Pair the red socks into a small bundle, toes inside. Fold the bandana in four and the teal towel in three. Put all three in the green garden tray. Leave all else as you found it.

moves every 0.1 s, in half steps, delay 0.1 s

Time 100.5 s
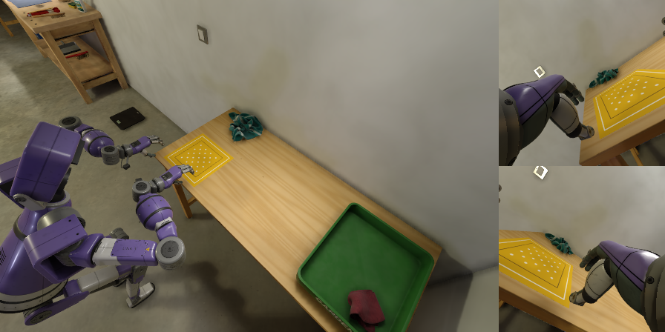C552 R429724407539582542556443559058t515510625i521583625m504583625r487584622e440702310 L386724448539582542443557441058t515489624i521417625m504417625r488416622e289698455

R503564499t500498500m500502500r500502500 L506564496m500498500
R503560499 L506560496e509530496
R503556499 L506556496e509526496
R502556501 L506556496498500499500e509526496
R502548501 L504548497e507524495
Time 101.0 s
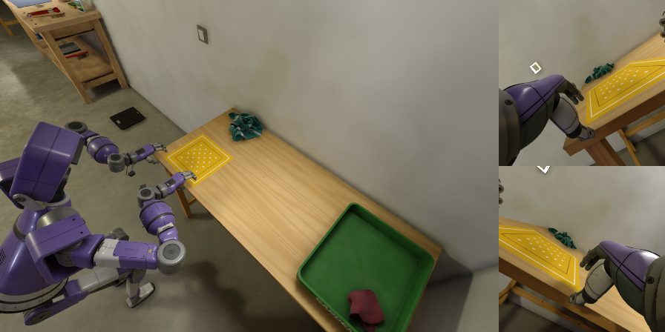C552 R430740407539582542556443559062t515508625i521585625m504585625r487586622e439711308 L387740447539582542443557441063t515492624i521414625m504414625r488414622e291707454

R503540499 L504542497e505522496
R500532500 L501534498e505518496
R500528500t500501500i500499500m500498500r500498500 L501526498t500499500i500501500r500501500
R498514499t500504500i500497500 L498514499501500498500t500494500i500503500m500501500
R497504496501500498500t500502500i500498500r500498500 L496504498t500497500m500502500r500502500
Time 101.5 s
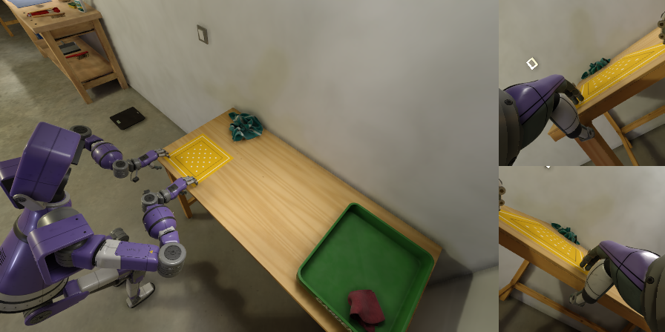C552 R430749407539582542556442559061t515508625i521585625m504585625r487586622e438715308 L388749447539582541444557441063t515492624i521414625m504414625r488414622e292711453

R497502496501500498500t500502500m500499500r500495500e500496500 L496502498503500499500t500497500i500502500m500501500r500505500
R497500496501500498500t500505500i500496500m500497500r500494500 L497502496503500499500t500495500i500505500m500503500r500506500
R497500496501500498500t500503500i500495500m500495500r500497500 L497500496t500498500i500505500m500505500r500503500
R497500496503500499500i500498500m500499500r500498500 L496500495501500498500t500496500i500505500r500503500
R497500496503500499500t500506499i500495500m500497499r500498500 L495500497501500498500i500505500m500505500
